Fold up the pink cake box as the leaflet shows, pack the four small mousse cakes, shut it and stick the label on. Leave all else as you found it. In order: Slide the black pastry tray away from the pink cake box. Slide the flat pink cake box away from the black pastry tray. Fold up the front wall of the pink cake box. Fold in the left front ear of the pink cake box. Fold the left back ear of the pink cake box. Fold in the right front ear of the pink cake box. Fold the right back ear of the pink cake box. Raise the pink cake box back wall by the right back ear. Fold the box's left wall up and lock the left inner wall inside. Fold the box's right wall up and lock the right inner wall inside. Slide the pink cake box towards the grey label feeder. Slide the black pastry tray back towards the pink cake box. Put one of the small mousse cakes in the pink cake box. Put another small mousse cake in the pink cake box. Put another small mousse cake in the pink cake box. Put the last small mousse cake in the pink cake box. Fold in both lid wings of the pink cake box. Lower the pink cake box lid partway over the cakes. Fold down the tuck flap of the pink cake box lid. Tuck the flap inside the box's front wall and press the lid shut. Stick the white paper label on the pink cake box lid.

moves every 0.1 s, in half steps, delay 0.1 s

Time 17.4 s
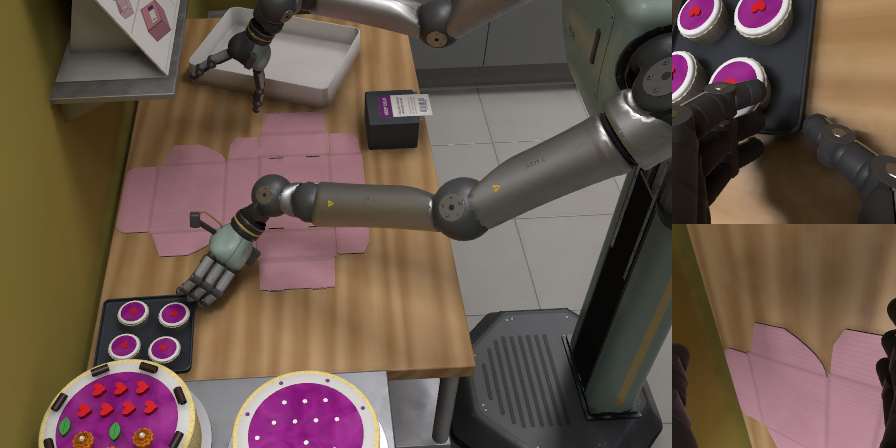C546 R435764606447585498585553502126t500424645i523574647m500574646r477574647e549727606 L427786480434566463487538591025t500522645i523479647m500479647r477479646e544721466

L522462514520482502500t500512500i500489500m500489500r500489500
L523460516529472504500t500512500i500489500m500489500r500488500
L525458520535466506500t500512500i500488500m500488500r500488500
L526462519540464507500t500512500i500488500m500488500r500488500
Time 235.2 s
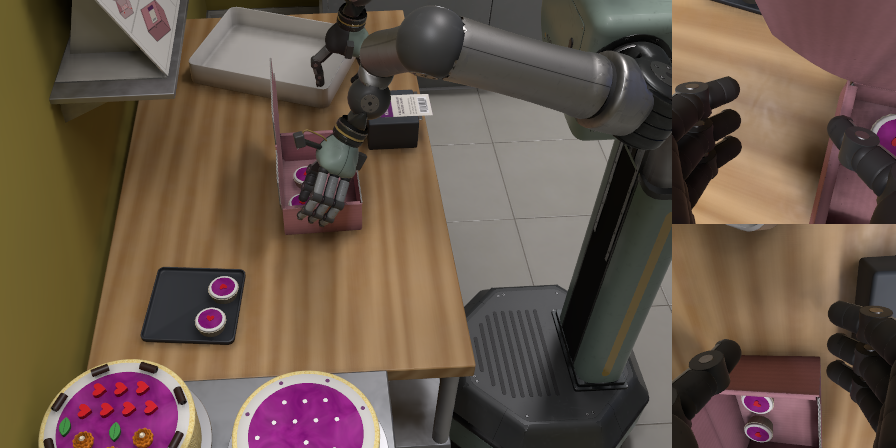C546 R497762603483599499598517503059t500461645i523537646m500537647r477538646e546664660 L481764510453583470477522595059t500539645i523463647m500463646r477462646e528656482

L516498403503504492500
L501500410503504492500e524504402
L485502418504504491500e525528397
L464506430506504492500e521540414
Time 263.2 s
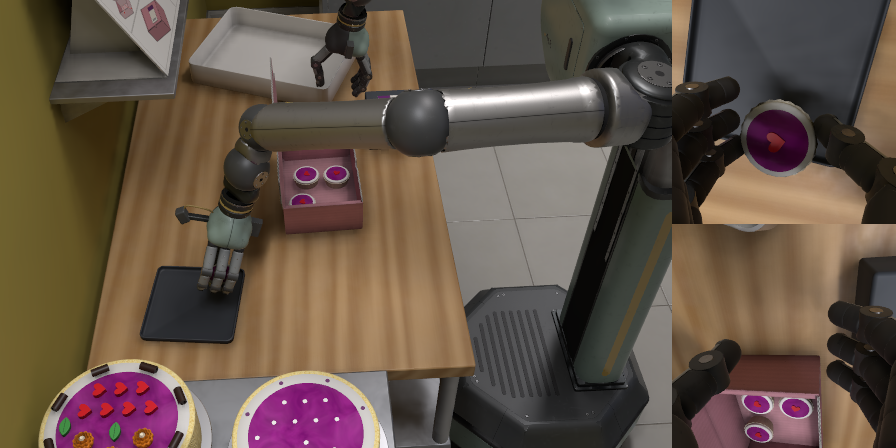C546 R497761603483599499598517503059t500461645i523537646m500537647r477538646e546664661 L437775483468593484493515599049t500530646i523463647m500462647r477467648e525679468

hold
hold
L543472499
L584446499
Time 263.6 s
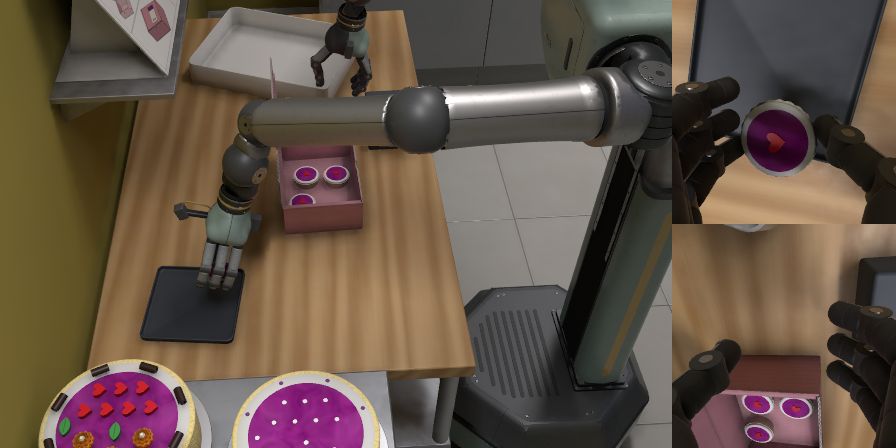C546 R496762603483599499598517503059t500461645i523537646m500537647r477538646e546664661 L438774483468593484493515599049t500530646i523463647m500462647r477467648e525678468

L600434496
L601438497
L597438499
L596440500
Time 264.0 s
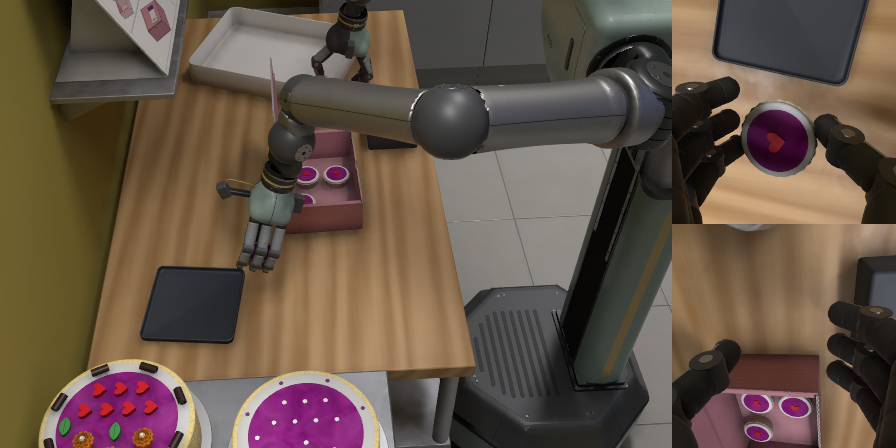C546 R497761603483599499598517503059t500461645i523537646m500537647r477538646e546664661 L459761483467593484493515599049t500529646i523463647m500462647r477467648e532665451

L598438502e538454458
L596438500e537454465
L590444506e533460475
L582454513e529450494
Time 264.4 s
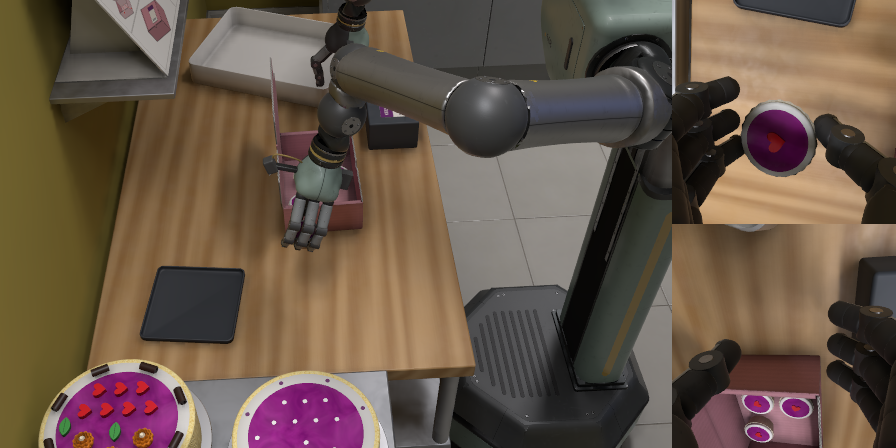C546 R497761603483599499598517503059t500461645i523537646m500537647r477538646e546664661 L479748484467593484493515599049t500529646i523463647m500462647r477467648e541655440

L566472528e514456515
L549488545
L529510563
L511526577
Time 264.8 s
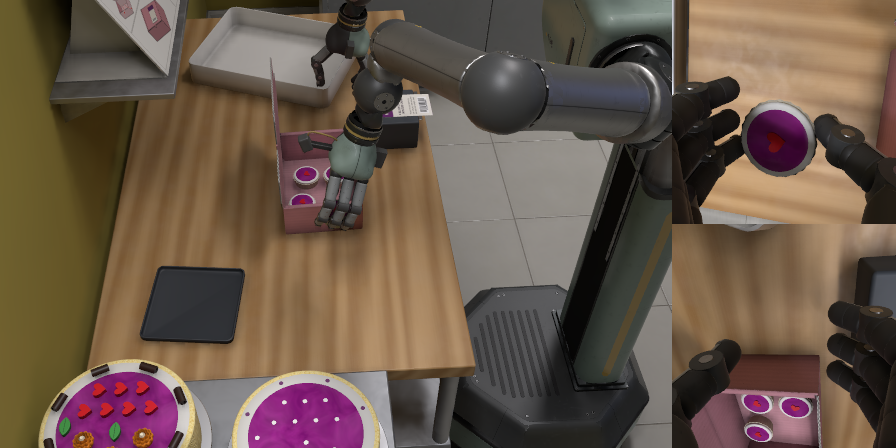C546 R497761603483599499598517503059t500461645i523537646m500537647r477538646e546664660 L492743491468593484493515599049t500529646i523463647m500462647r477467648e545647441

L499538586
L496542591
L496542591
L497542589e465526596
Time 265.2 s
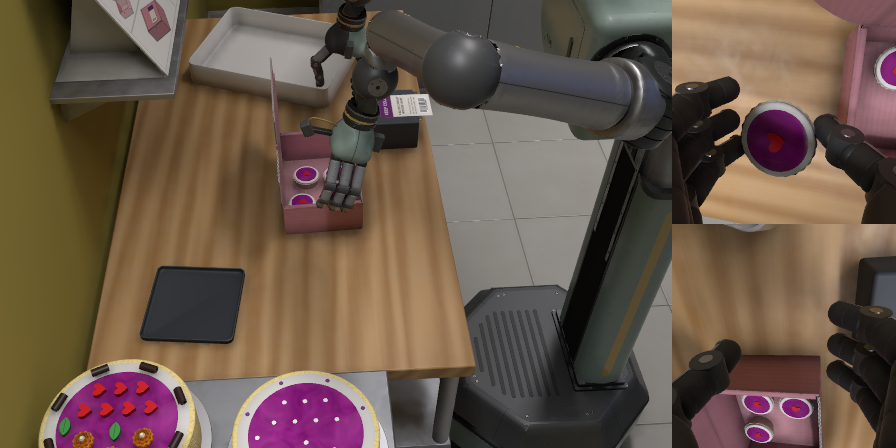C546 R497762603483599499598517503059t500461645i523537646m500537647r477538646e546664660 L491752510468593484493515599049t500529646i523463647m500462647r477467648e535650458

L496544591
L496544591
L494542590
L495540582
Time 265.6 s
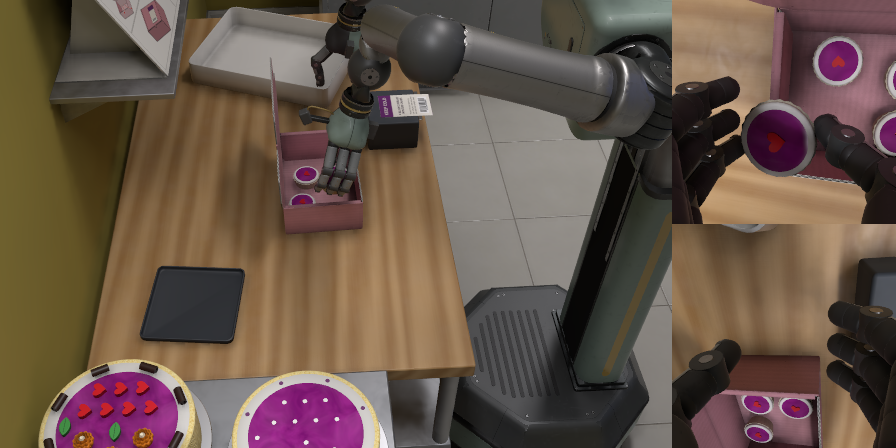C546 R497762603483599499598517503059t500461645i523537646m500537647r477538646e546664660 L490762531469594483493515599049t500529646i523463647m500462647r477467648e528657478

L499524549
L502506514
hold
hold
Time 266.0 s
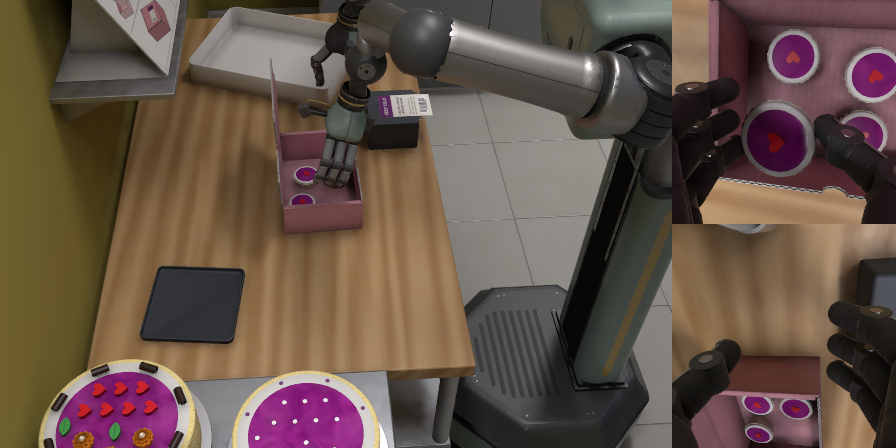C546 R497762603483599499598517503059t500461645i523537646m500537647r477538646e546664660 L489766540469593483493515599049t500529646i523463647m500462647r477467648e527662490

hold
hold
L500498500
hold
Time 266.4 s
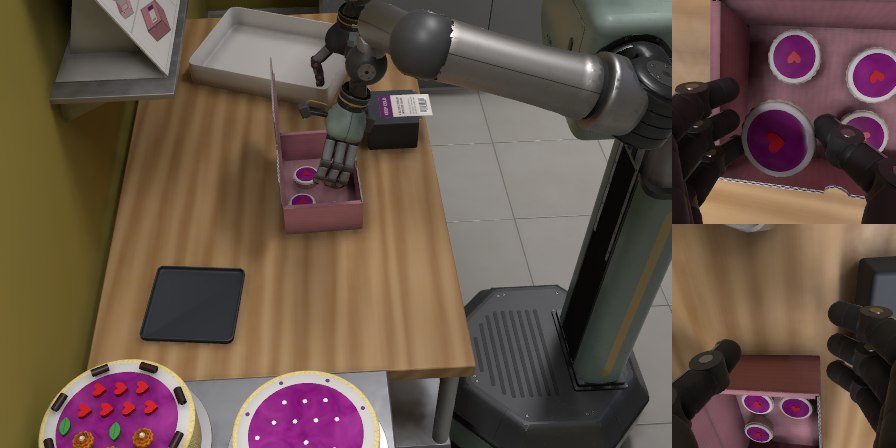C546 R497762603483599499598517503059t500461645i523537646m500537647r477538646e546664660 L489766540468593484493515599049t500529646i523463647m500462647r477467648e527662490

hold
hold
L501522498
L500546497500498500500
L501556498
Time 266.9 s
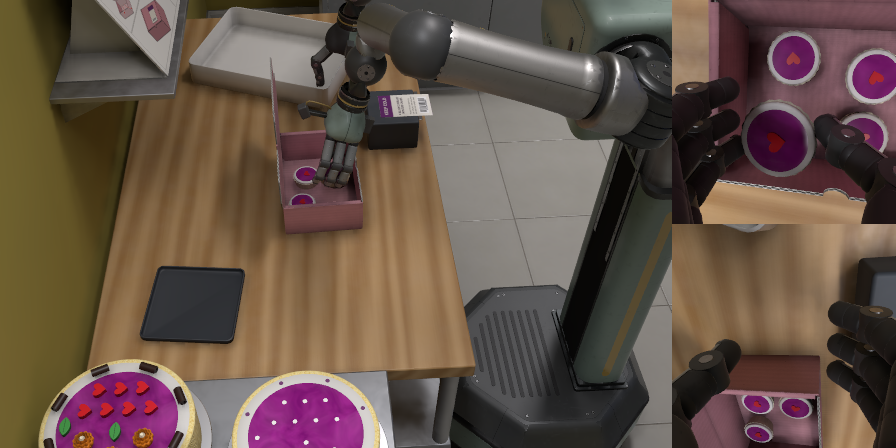C546 R497761603483599499598517503059t500461645i523537646m500537647r477538646e546664660 L489768540468593484493515599049t500529646i523463647m500462647r477467648e526663490

L502554497
L502550497
L504544498
L504536498
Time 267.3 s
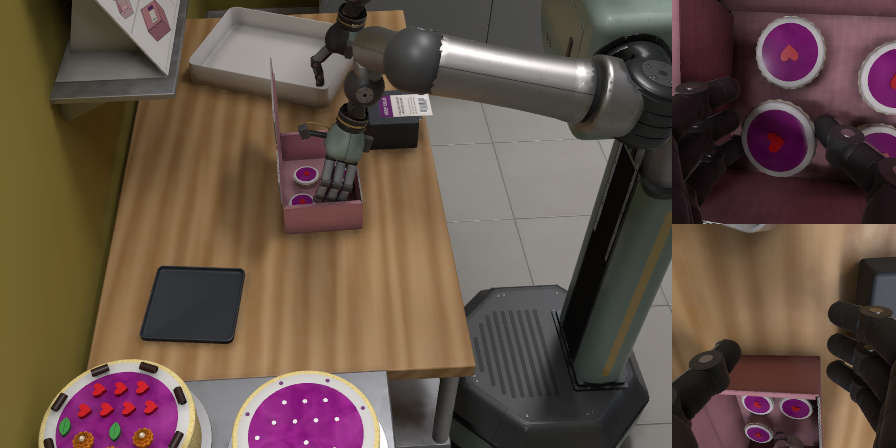C546 R497762603483599499598517503059t500461645i523537646m500537647r477538646e546664660 L489780540469594483492515599049t500529646i523463647m500462647r477467648e525671492

L503526500
L501514498
hold
hold
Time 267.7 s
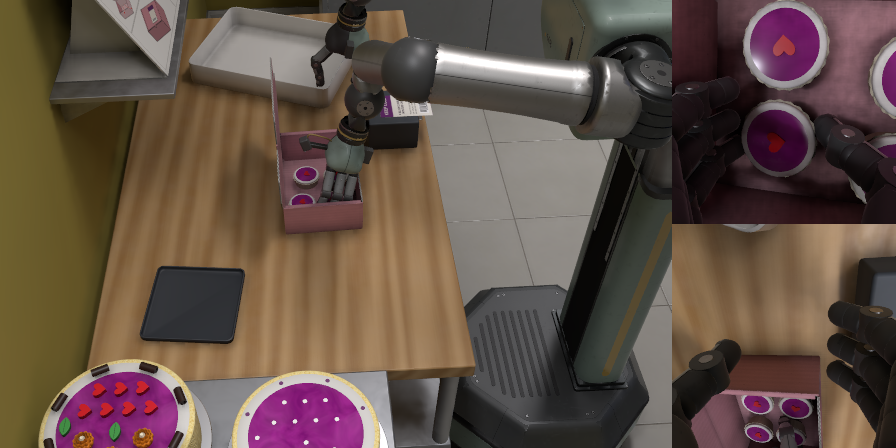C546 R497762603483599499598517503059t500461645i523537646m500537647r477538646e546664660 L489787540469594483492515599049t500529646i523463647m500462647r477467648e524676494

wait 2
Lt500505500r500497500
Lt500506501r500496500
Lt500507501
Lt500505500
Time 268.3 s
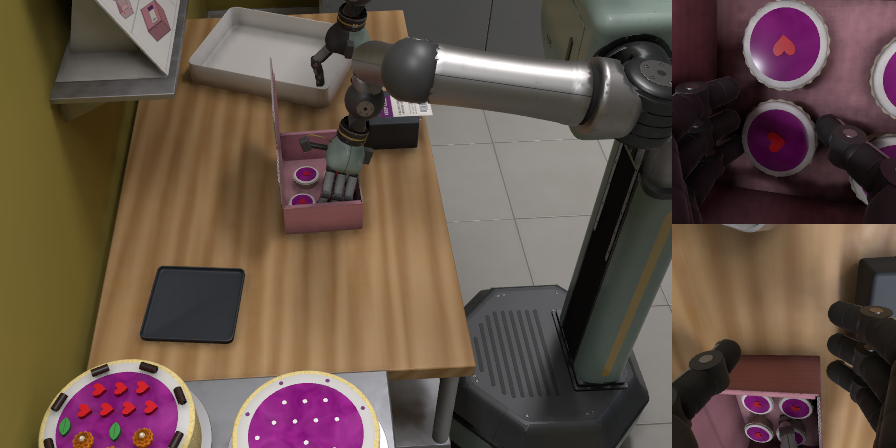C546 R497762603483599499598517503059t500461645i523537646m500537647r477538646e546664660 L489787540469593483492515599052t500532646i523463647m500462647r477465648e524676494

Lr500498499
Lt500502499
Lt500502499
Lt500503499
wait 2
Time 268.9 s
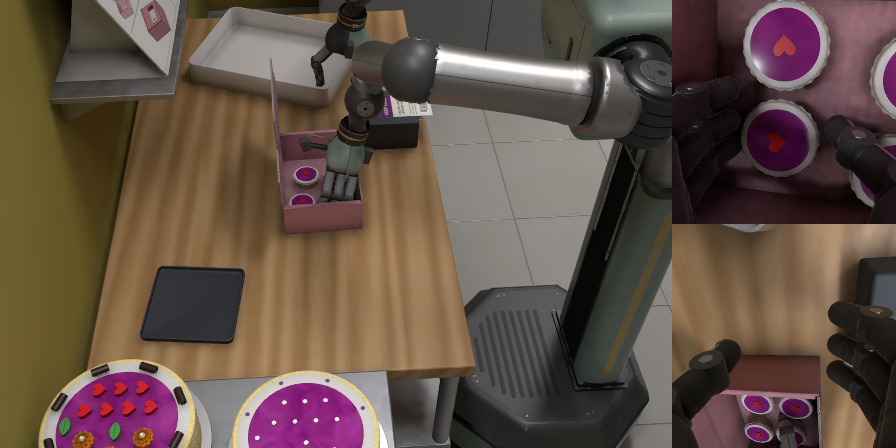C546 R497762603483599499598517503059t500461645i523537646m500537647r477538646e546664660 L489787540469594483492515599058t500538645i523463647m500462647r477462647e524676494

hold
L501480498
L501460498
L501442498
L503432500
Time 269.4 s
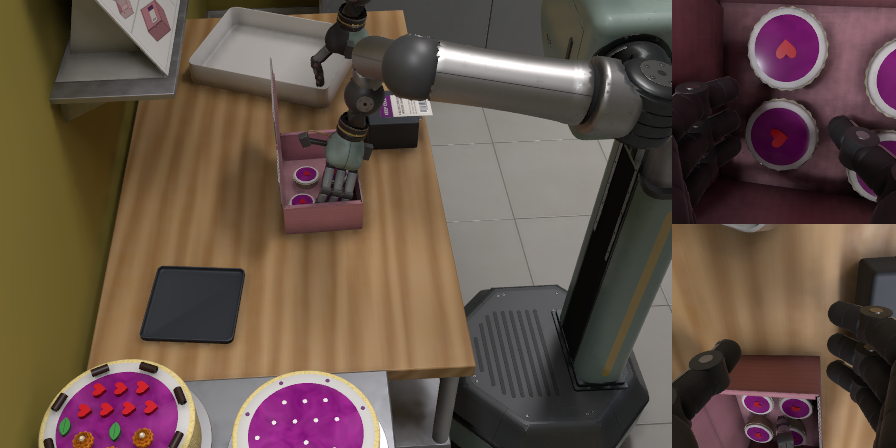C546 R497762603483599499598517503059t500461645i523537646m500537647r477538646e546664660 L489783540469593483492515599060t500540645i523463647m500462647r477462647e524673493

L504424498
L504428498
L501454498
hold
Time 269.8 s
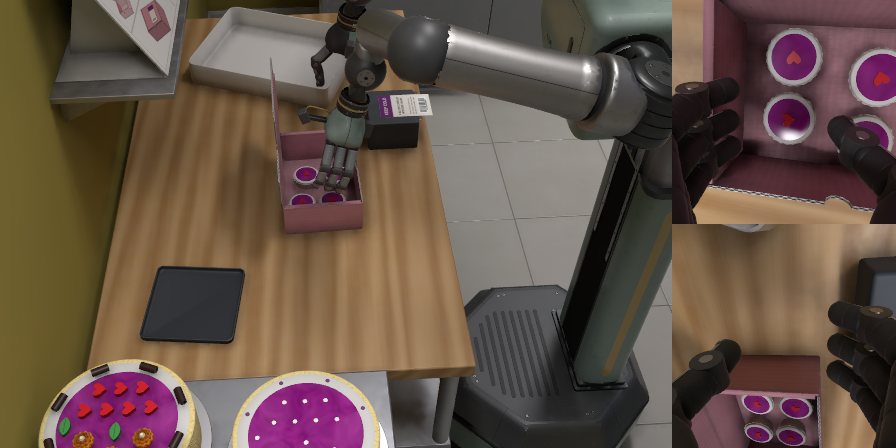C546 R497762603483599499598517503059t500461645i523537646m500537647r477538646e546664660 L489768540468593484492515599060t500540645i523463647m500462647r477462647e526663490

hold
hold
hold
hold
